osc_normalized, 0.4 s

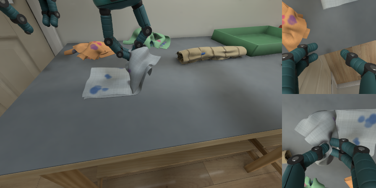R 459 -26 79, 1 -16 -99, -1 99 -16, 0, tips 0 -8 143, 12 8 145, -12 8 145. L 531 184 132, 1 -1 -100, -94 34 -2, 45, tips 0 32 145, 12 -30 147, -12 -30 146. Base. Head -8 42. Camera 185 -11 189, 74 -10 -67, -14 -99 0

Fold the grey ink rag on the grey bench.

[-0.002, -0.006, -0.008, -0.009, 0.002, 0.001, 1.00, 0.000, 0.000, 0.000, 0.000, 0.000, 0.000, 0.000, 0.000, 0.000, -0.001, 0.000, -0.008, 0.000, 0.000, 0.000, 0.28, 0.000, 0.000, 0.000, 0.000, 0.000, 0.000, 0.000, 0.000, 0.000, 0.000, 0.000, 0.000, 0.000, 0.000]
